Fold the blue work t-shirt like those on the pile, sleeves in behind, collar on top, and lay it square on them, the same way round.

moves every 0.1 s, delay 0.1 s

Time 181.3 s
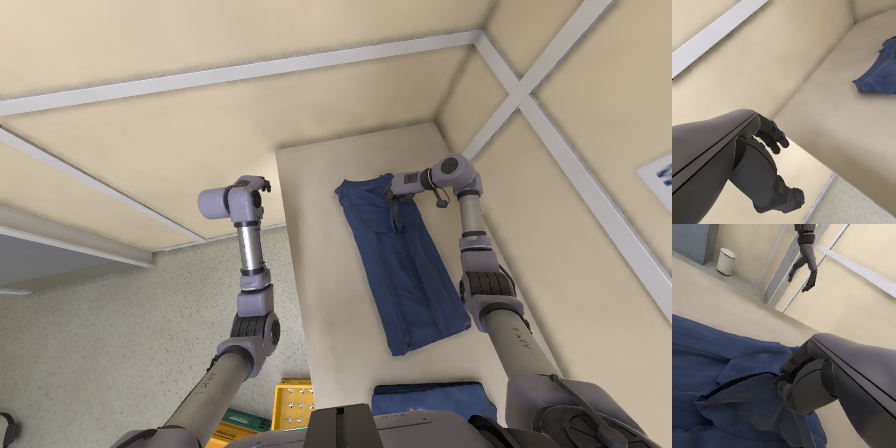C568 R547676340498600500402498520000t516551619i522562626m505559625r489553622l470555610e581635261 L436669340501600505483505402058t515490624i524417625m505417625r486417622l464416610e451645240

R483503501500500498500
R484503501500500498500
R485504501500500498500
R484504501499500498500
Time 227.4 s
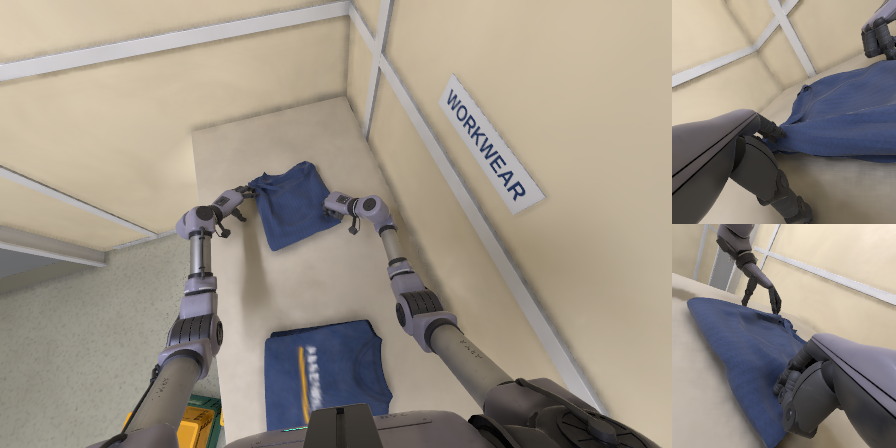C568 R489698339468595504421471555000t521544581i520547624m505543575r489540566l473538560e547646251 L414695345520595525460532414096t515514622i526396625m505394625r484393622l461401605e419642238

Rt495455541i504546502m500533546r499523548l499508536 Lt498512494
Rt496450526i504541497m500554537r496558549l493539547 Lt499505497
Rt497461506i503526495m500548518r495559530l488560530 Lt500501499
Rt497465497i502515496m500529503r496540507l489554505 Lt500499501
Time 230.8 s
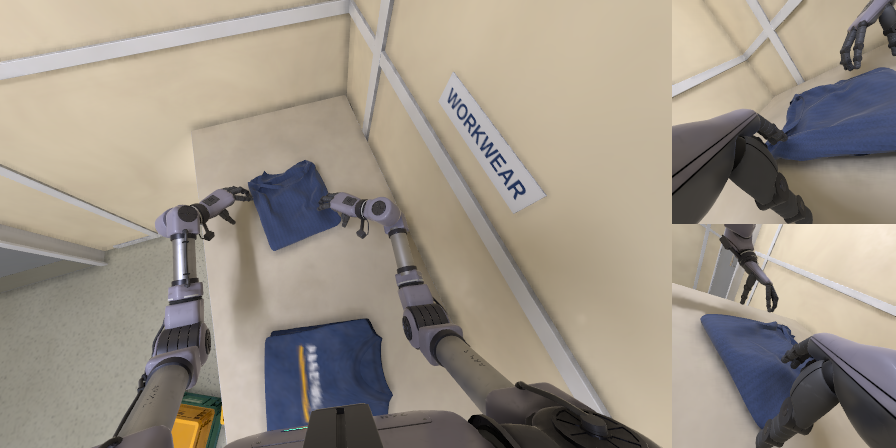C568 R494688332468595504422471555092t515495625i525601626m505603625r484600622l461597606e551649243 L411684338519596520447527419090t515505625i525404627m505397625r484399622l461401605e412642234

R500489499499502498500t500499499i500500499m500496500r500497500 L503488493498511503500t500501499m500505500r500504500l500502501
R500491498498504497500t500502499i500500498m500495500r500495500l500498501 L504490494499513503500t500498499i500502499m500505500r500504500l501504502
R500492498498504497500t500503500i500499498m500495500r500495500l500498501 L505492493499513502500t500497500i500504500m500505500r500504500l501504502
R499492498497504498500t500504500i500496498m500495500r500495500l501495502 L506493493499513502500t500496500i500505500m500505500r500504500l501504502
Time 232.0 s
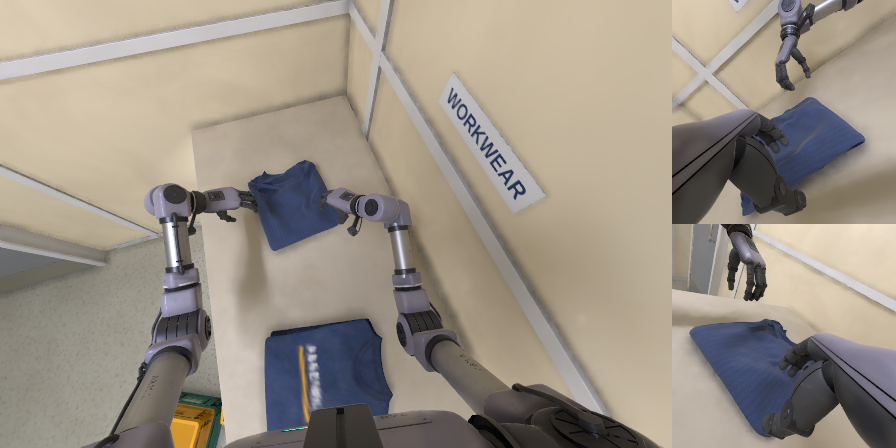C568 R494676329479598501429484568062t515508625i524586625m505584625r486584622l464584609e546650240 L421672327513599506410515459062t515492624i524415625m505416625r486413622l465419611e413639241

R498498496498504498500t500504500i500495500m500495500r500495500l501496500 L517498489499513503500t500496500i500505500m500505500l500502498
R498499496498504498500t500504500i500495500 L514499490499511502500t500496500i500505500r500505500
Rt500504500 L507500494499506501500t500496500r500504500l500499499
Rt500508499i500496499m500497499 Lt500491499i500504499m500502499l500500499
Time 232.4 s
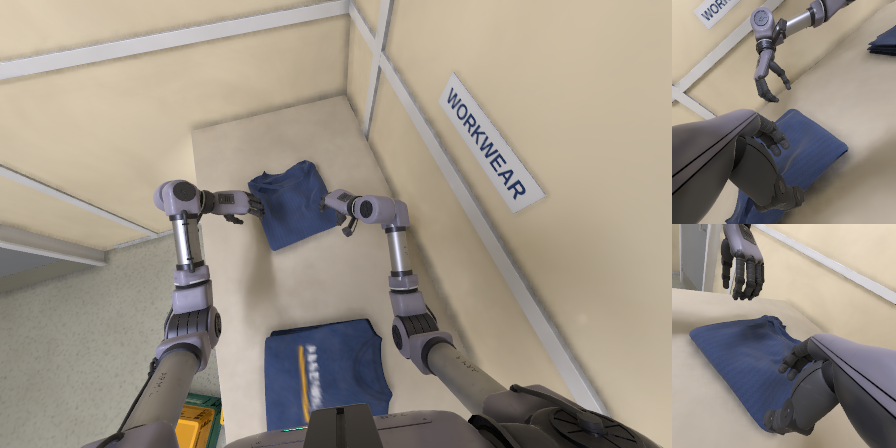C568 R493675327482598498432489573051t515513625i523579625m505578625r486578622l465579609e544650239 L428671322510599503403511477051t515487624i523421625m505422625r486419622l465422610e418640243

Rt499500500i500499500m500499500 Lt499500500i500501500m500500501l500501500
Rt500499500i500501500m500501500 Lt499500500i500499500m500500501l500501500
Rt500498500m500501500 Lt500502500m500499500
hold
R500497500e499496499 L500496500e500496500
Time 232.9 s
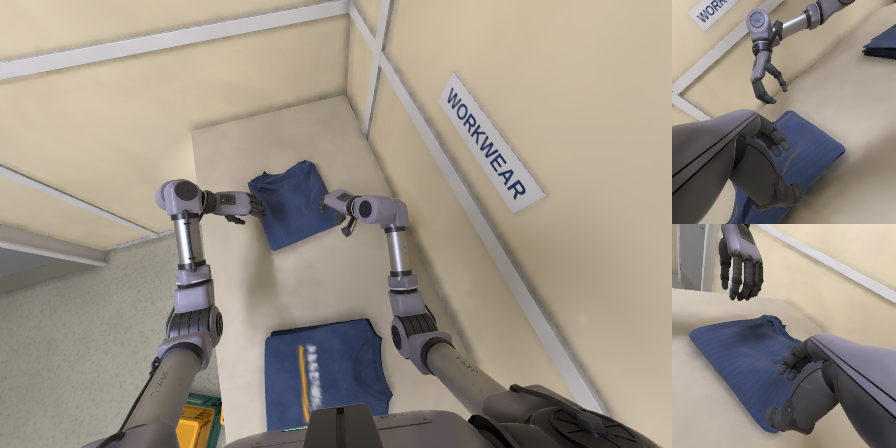C568 R493675327482598498433489573047t515516624i523578625m505578625r486578622l465579609e544650239 L428671322510599502403511478046t515484624i523422625m505422626r486421622l465422609e419640243

R500489500e499489499 L500489500e500489500
R500482500e499482499 L500482501e500482500
R500481500e500481499 L500481501e501481500
R500486500e500485499 L500486500e501485500
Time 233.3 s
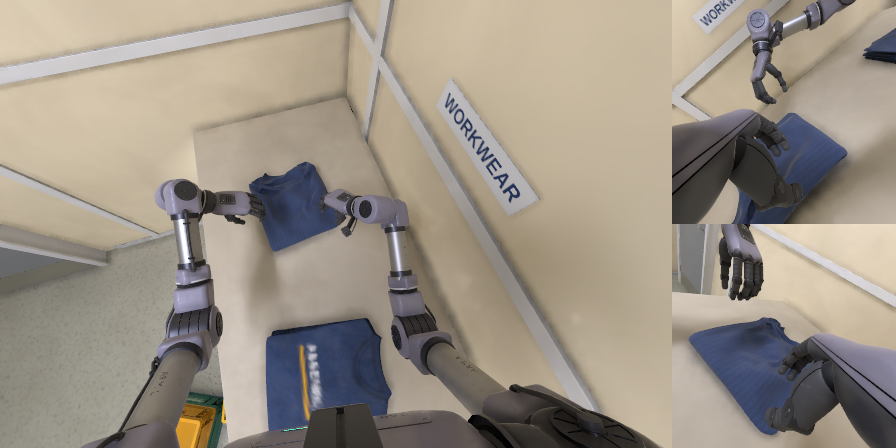C568 R493675327482598498433489573047t515516624i523578625m505577625r486578622l465579609e544649239 L428671322510599502403511478047t515484624i523422625m505422625r486421622l465422609e419639243

hold
hold
hold
hold
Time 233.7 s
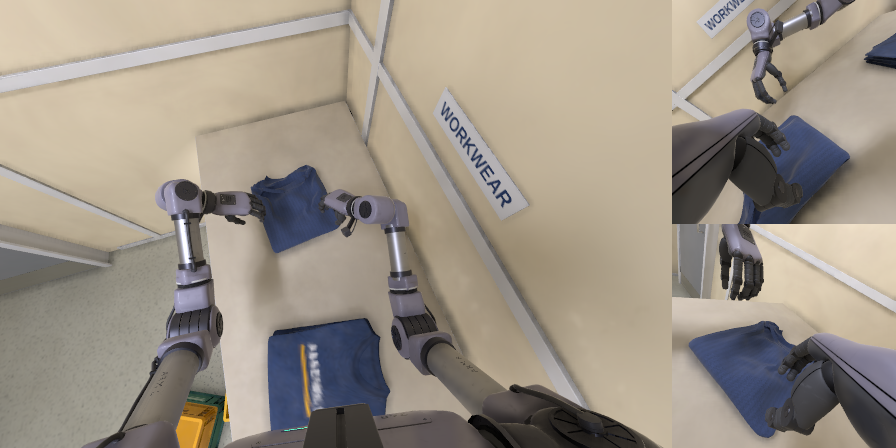C568 R493675327482598498433489573047t515516624i523578625m505577625r486578622l465579609e544650239 L428671322510599502403511478047t515484624i523422625m505422625r486421622l465422609e419640243

L500499500
B499505494
B498514483
B496523471
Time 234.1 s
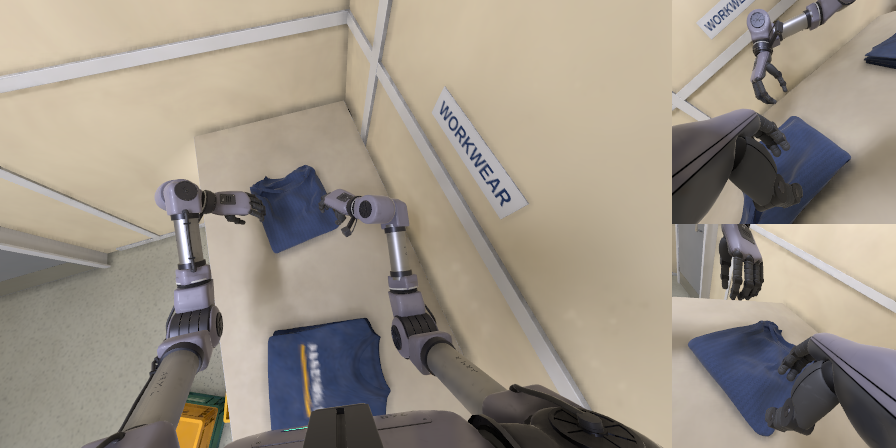C568 R493675327482598498433489573047t515516624i523578625m505577625r486578622l465579609e543650239 L428671322510599502403511478047t515484624i523422625m505422625r486421622l465422609e419640243

B494532461
R500500499500500499500 L500500500 B492540450
B491547442
B491553435
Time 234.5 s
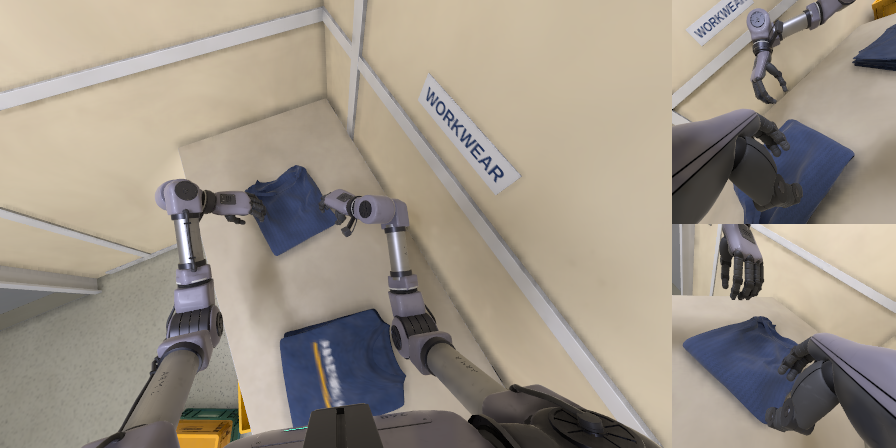C568 R493675327483598498432490573047t515516624i523578625m505577625r486578622l465579609e545650241 L428671322510599502403510478047t515484624i523422625m505422625r486421622l465422609e420640242

B491557429
B491559426
R500500501 B490562423
B490562423
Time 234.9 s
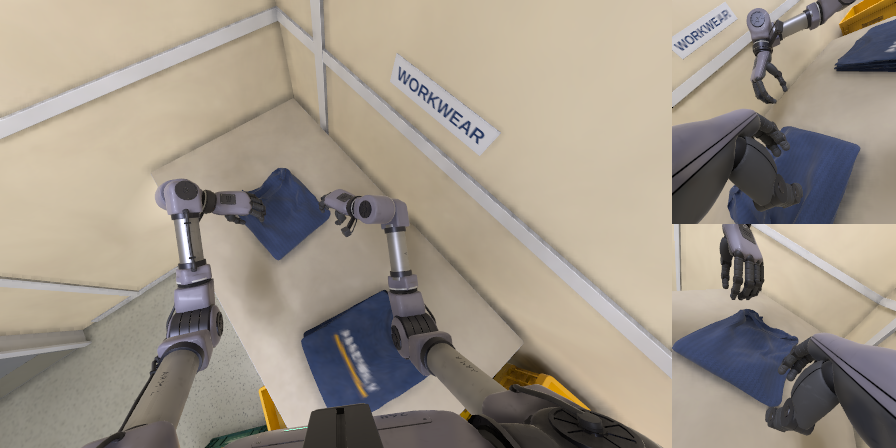C568 R493675327483599498432490573047t515516624i523578625m505577625r486578622l465579609e546650241 L428671322510599502403510478047t515484624i523422625m505422625r486421622l465422609e421640242

B491559426
B491557429
B491553435
B492546443
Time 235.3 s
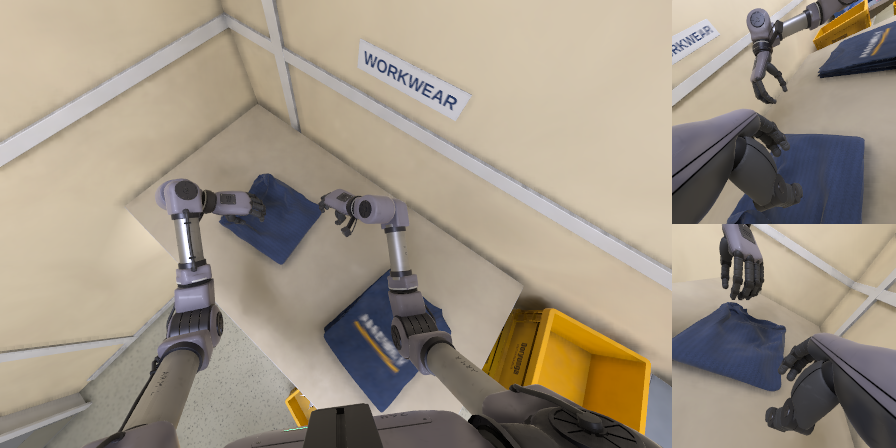C568 R493675327483598498432490573047t515516624i523578625m505577625r486578622l465579609e545650241 L428671322510599502403510478047t515484624i523422625m505422625r486421622l465422609e421640242

B493539450
B494530461
B495522473
B497513484
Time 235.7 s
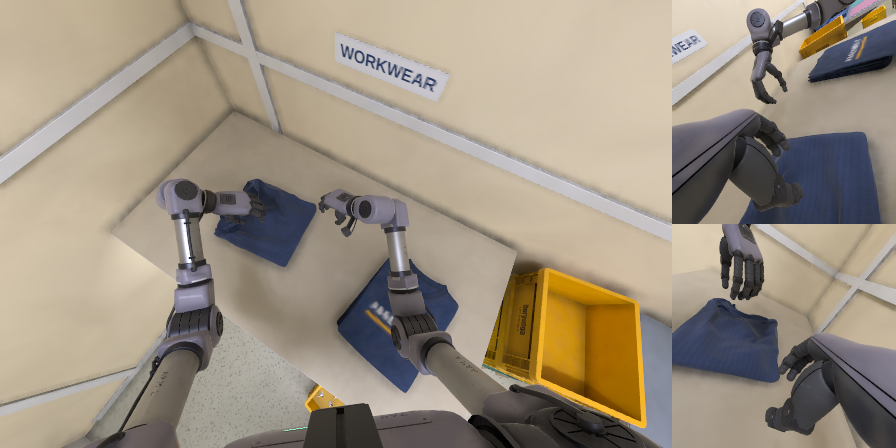C568 R493675327483598498432490573047t515516624i523578625m505577625r486578622l465579609e543650239 L428671322510599502403510478047t515484624i523422625m505422625r486421622l465422609e419640243

hold
hold
hold
hold
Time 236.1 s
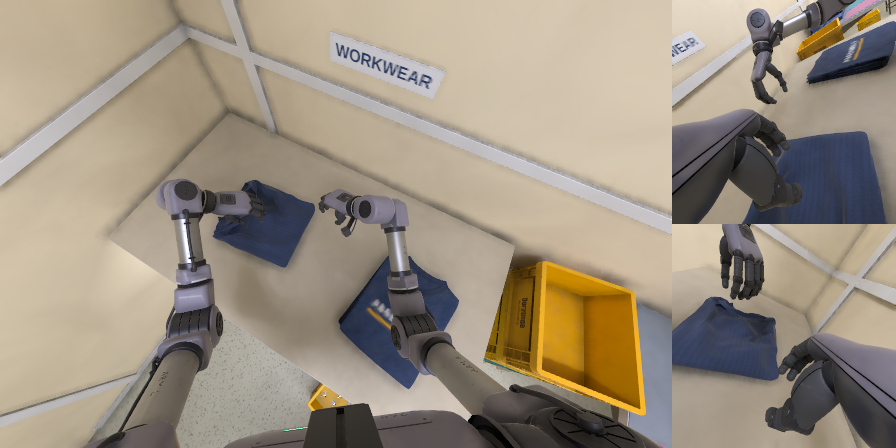C568 R493675327483599498432490573047t515516624i523578625m505577625r486578622l465579609e543650239 L428671322510599502403511478047t515484624i523422625m505422625r486421622l465422609e419640243

hold
hold
R496503503500498499500i500499500 L505504494501503500500i500501500r500501500
R492506506501496499500t500501500l500499500 L510507489502505501500t500499500m500501500
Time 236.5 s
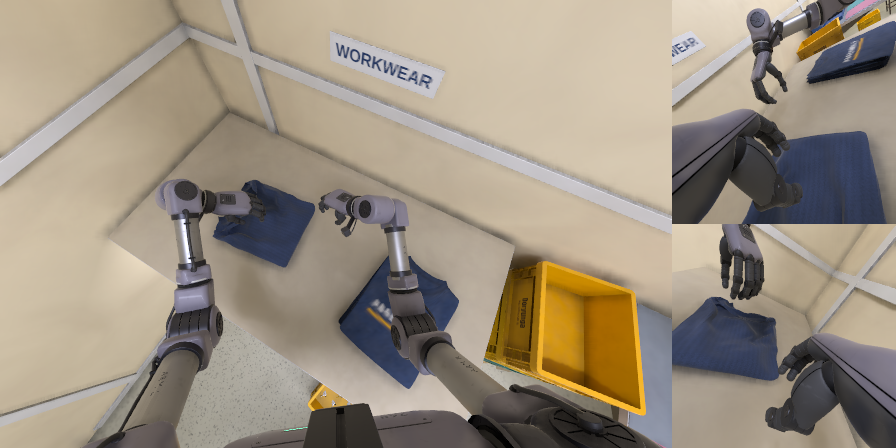C568 R492676328484599498432490572047t515516624i523578625m505577625r486578622l465579609e543650239 L429672321510599503403511480047t515484624i523422625m505422625r486422622l465422609e419640242

R492507507501495498500 L512509487502506501500t500495500i500502500
R492507507501495498500m500499500r500499500 L512509487501506501500t500499500i500501500r500501500l500501500
R491507507501495498500t500504500i500498500 L511509487501506501500
R491507506501495498500t500501500i500499500l500499500 L511509487502506501500m500501500
